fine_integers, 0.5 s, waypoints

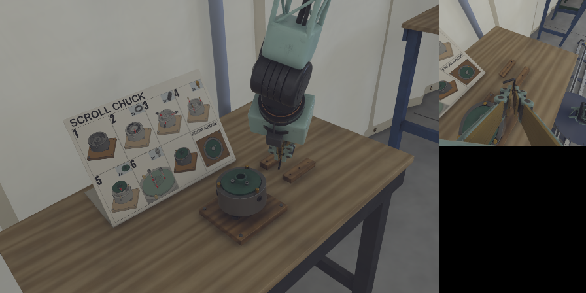R 287 -556 1008, -40 -35 -85, -46 88 -14, 4. Camera 922 -4 1597, -52 -65 -56, -75 66 -8
28686,-55581,100814,5724,-25615,3539,396

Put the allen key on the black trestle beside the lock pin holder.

17261,-55339,96973,8049,-31565,2205,0
